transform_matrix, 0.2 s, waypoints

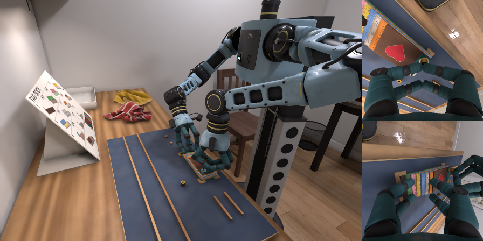R 364 218 44, -24 65 -72, -25 67 70, 29, tips 18 -23 131, 19 22 131, -19 22 131, -19 -23 131. L 314 342 48, 6 10 -99, -87 49 0, 0, tips 19 7 107, 19 -8 109, -19 -7 108, -19 7 108. Base. Camera 454 801 440, -8 -90 -43, -100 8 2
right matrix: -0.938 -0.250 -0.240 0.364 -0.347 0.671 0.655 0.218 -0.002 0.698 -0.716 0.044; gripper: 0.029; thumb: 0.018 -0.023 0.131; index: 0.019 0.022 0.131; middle: -0.019 0.022 0.131; ring: -0.019 -0.023 0.131
left matrix: -0.484 -0.873 0.059 0.314 -0.867 0.488 0.102 0.342 -0.118 -0.002 -0.993 0.048; gripper: 0.000; thumb: 0.019 0.007 0.107; index: 0.019 -0.008 0.109; middle: -0.019 -0.007 0.108; ring: -0.019 0.007 0.108
base: 0.000 0.000 0.000

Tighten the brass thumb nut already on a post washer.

right matrix: -0.938 -0.247 -0.243 0.363 -0.346 0.669 0.657 0.219 0.001 0.701 -0.713 0.043; gripper: 0.030; thumb: 0.019 -0.024 0.131; ring: -0.019 -0.027 0.133
left matrix: -0.482 -0.874 0.059 0.314 -0.868 0.485 0.104 0.343 -0.120 -0.001 -0.993 0.048; thumb: 0.019 0.008 0.108; index: 0.019 -0.006 0.108; middle: -0.019 -0.006 0.107; ring: -0.019 0.006 0.107
